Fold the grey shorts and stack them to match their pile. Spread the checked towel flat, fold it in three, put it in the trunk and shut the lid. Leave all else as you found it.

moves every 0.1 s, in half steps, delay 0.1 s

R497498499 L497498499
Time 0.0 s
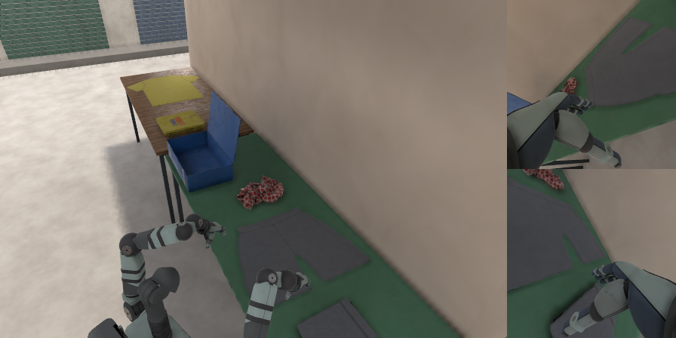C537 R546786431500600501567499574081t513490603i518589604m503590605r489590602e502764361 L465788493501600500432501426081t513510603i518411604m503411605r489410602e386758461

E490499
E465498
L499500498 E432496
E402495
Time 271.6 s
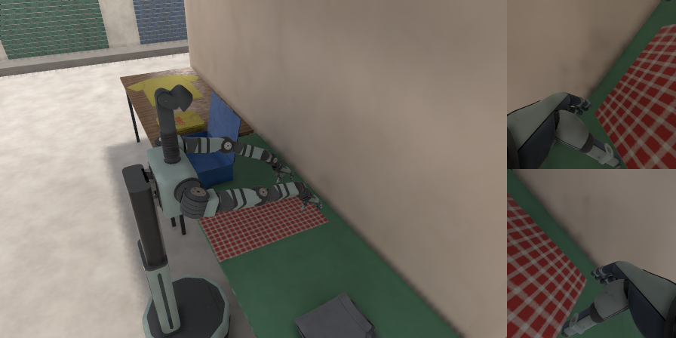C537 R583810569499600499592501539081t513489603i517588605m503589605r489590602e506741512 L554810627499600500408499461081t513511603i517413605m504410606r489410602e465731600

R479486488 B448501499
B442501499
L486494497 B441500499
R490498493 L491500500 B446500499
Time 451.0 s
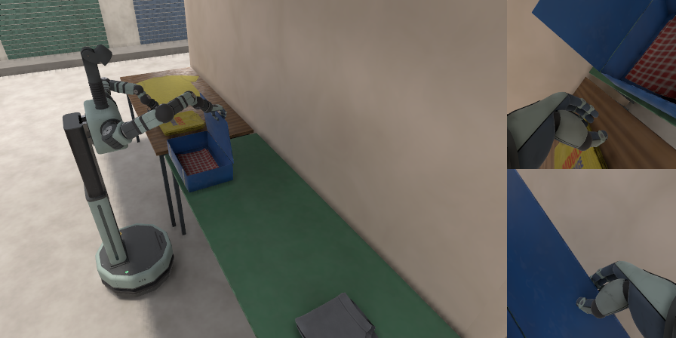C537 R457733682524595519574469559018t512524604i518554605m503554605r490555602e400684595 L356781762508600503407509464025t512479605i518442605m503442605r489441603e263719763

R487502491501500498500
R494500495
hold
hold
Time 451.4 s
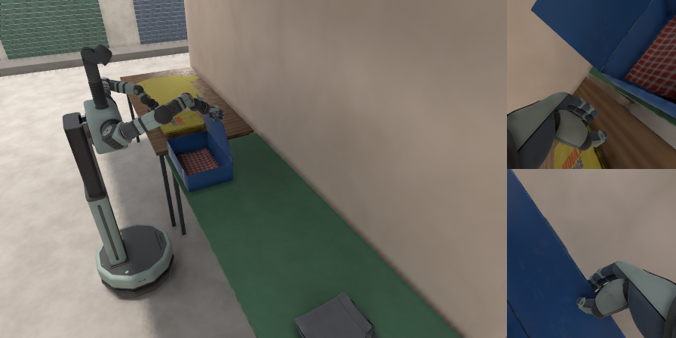C537 R454734681526594521574467559019t513523604i518555605m503554605r490555602e399684592 L356781762508600503407509464025t512479605i518442605m503442605r489441603e263719763

Rt500501500
hold
hold
R501498498
R503498499t500502500
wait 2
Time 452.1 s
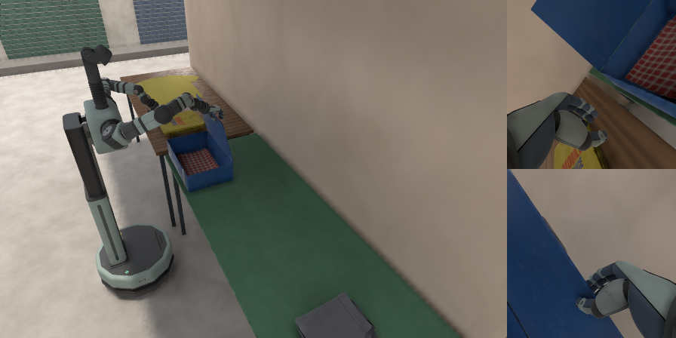C537 R454734681526594521574467559019t512523605i518555605m503554605r490555602e400684592 L356781762508600503407509464025t512479605i518442605m503442605r489441603e263719763

hold
R490502493502498496500
R479504488504498496500
R469506480505498494500
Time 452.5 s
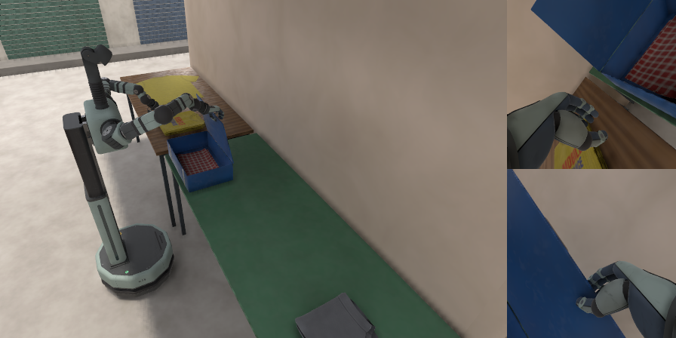C537 R453734681527594521573466559018t513524605i518555605m503554605r490555602e400684592 L357781762508600503407509464025t512479605i518442605m503442605r489441603e263719763

R462508477506498492500t500499500
R457510474506498492500e502516461
R453514473509498491500e501518458
R453518473509498491500e498518459
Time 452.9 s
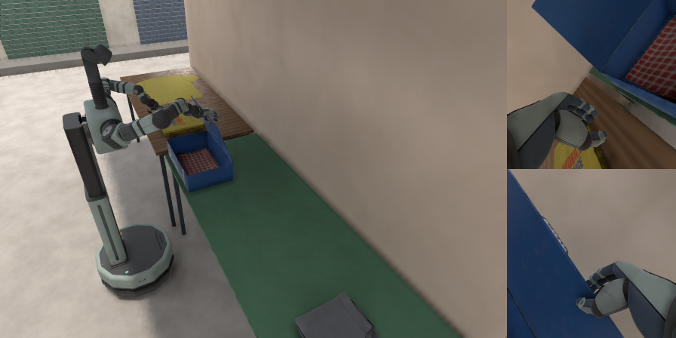C537 R444737676533591527569458558019t513523605i518555605m503554605r490555602e399687582 L356781762508600503407509464025t512479605i518442605m503442605r489441603e263718763

R452522474509496491500
R452524474509496491500t500501499
R454524475509496491500t500502499
R456526476507496490500
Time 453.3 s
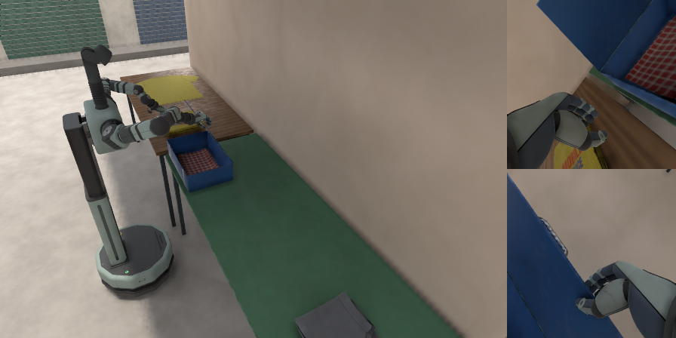C537 R435742671538586534565449557020t513522604i518555605m503554605r490555602e398691573 L357781762508600503407509464025t512479605i518442605m503442605r489441603e263719763

R456528476509496491500
R455530478509498491500t500503500
R457534479509496491500
R458536481509496491500
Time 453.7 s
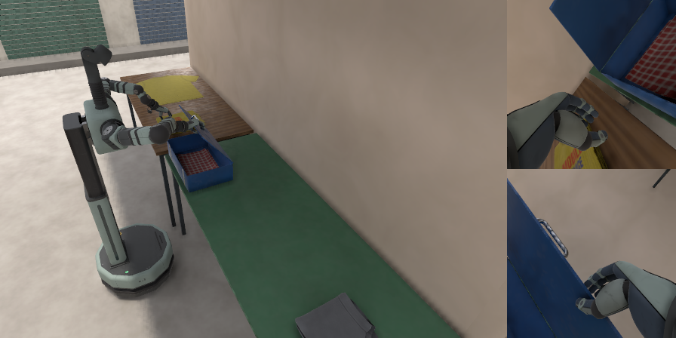C537 R427747668543582539560442555019t513523604i518555605m503554605r490555602e398697568 L357781762508600503407509464025t512479605i518442605m503442605r489441603e263719763

R458536481509496491500e499592462
R463534484509496491500e498606472
R470532483509496491500t500504499e498604486
R470532483509496491500e497596501
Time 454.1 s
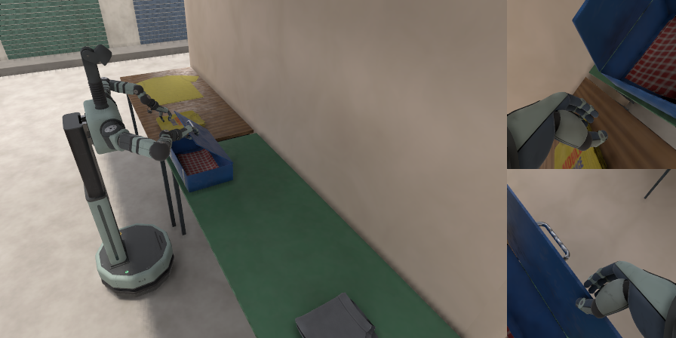C537 R418756664546576545555435553019t513523605i518555605m503554605r490555602e398719560 L357780761508600503407509464025t512479605i518442605m503442605r489441603e263718763

R470536483510498489500
R470540483510498489500
R471542481510498489500e485578508
R473544482512498490500e479570503
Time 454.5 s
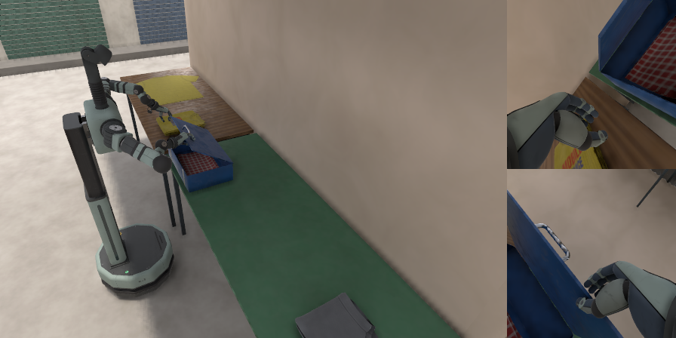C537 R412765661550570551549429550018t512524604i518555605m503554605r490555602e396737562 L357781762508600503407509464025t512479605i518442605m503442605r489441603e263718763

R472548484512498490500e476564499
R474548485510498489500e473556496
R478548487509498491500e469550491
R479548488509498491500e467546490
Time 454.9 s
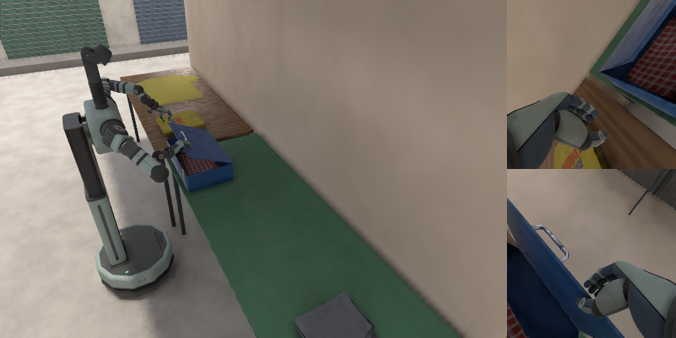C537 R408775658554562556543422545018t513524604i518555605m503554605r490555602e390750561 L357781762508600503407509464025t512479605i518442605m503442605r489441603e263718763

R480550490511496492500e468542493
R482548491511496492500e471538495
R484544492508496493500e473534496
R488538492505498494500e475528497
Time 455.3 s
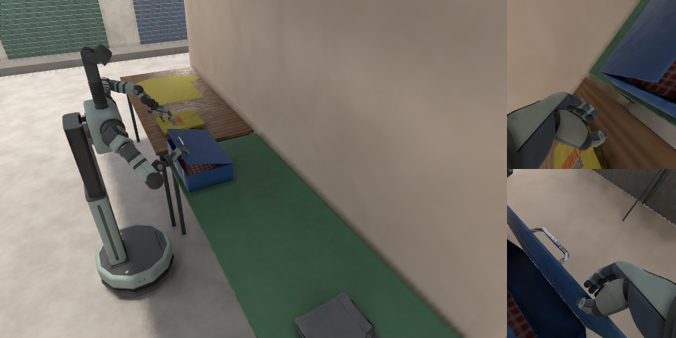C537 R404785656557555561537417540018t512524604i518555605m503554605r490555602e384758560 L357781762508600503407509464025t512479605i518442605m503442605r489441603e263718763

R492530494504498496500t500504500e480522499
R496518496504500497500e488514501
hold
hold
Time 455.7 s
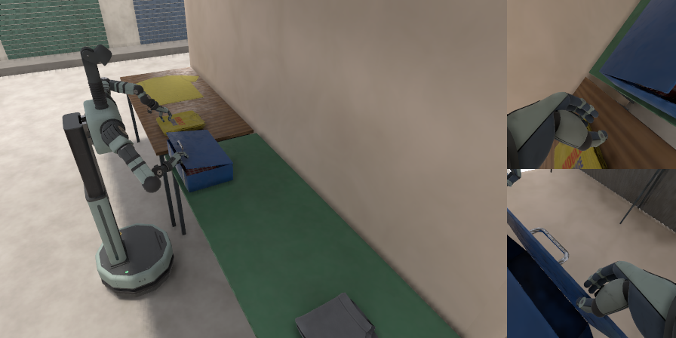C537 R403790656558552563535415539018t512524605i518555605m503554605r490555602e381762560 L357781762508600503407509464025t512479605i518442605m503442605r489441603e263718763

R498498499500500500500t500503499
hold
R498500499
R497504496
R496508496501498498500e489506495
R496510496t500502499e486508493
R496510496503498499500e488508496
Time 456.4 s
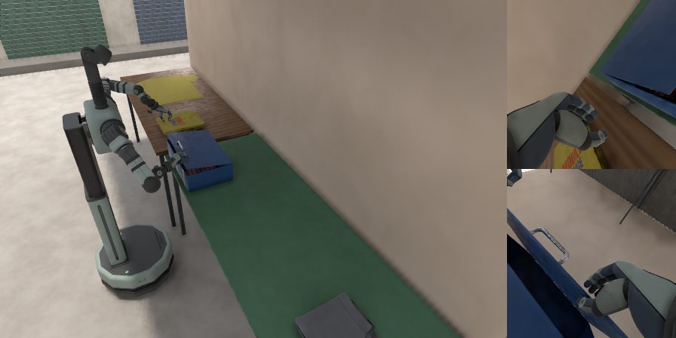C537 R403791655558551563534414538017t512525604i518555605m503554605r490555602e379763559 L357781762508600503407509464025t512479605i518442605m503442605r489441603e263718763

R494512495
R494516495503500499500
R494518495501500498500e488512501
R493516496e486510497
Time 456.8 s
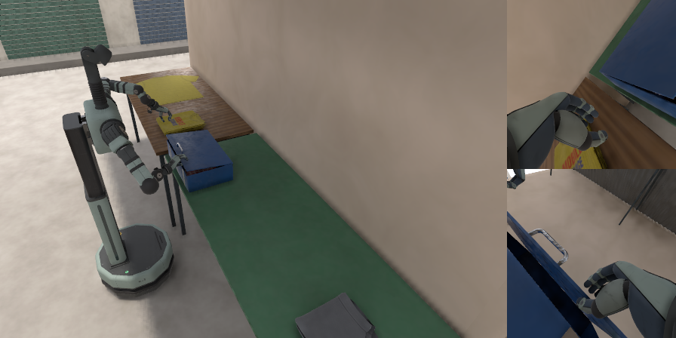C537 R402795655558550565533413537018t512524604i518555605m503554605r490555602e377765559 L357781762508600503407509464025t512479605i518442605m503442605r489441603e263718763

R494514495e487508496
R490510493e488506496
R487506491t501503500
R485504490
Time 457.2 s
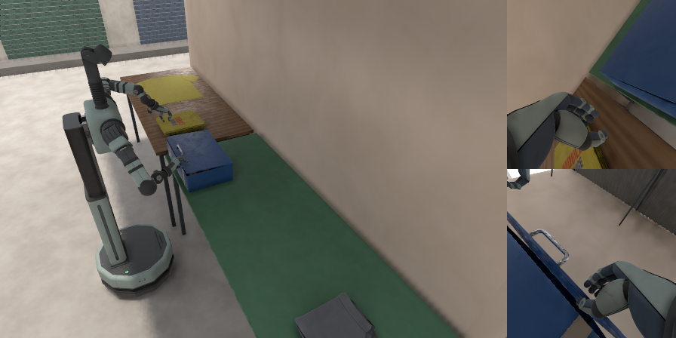C537 R401798654558550565533413538018t512524604i518555605m503554605r490555602e375767559 L357781762508600503407509464025t512479605i518442605m503442605r489441603e263718763

R484504492
R486504493e486508493
R486506493e480508490
R488506492e486506493
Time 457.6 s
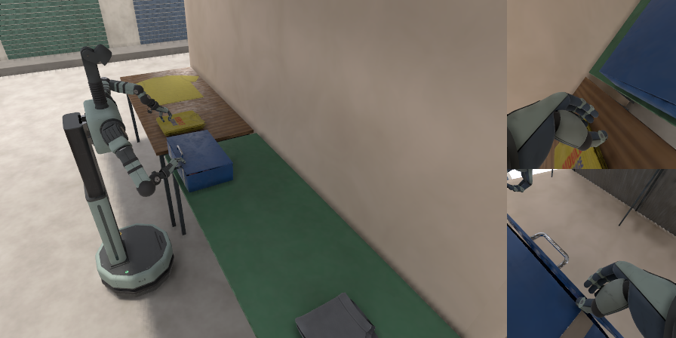C537 R399799653558550565533413537018t513524605i518555605m503554605r490555602e373767558 L357781762508600503407509464025t512479605i518442605m503442605r489441603e263718763

R492504494
R496504496t499499500
Rt499498500
hold
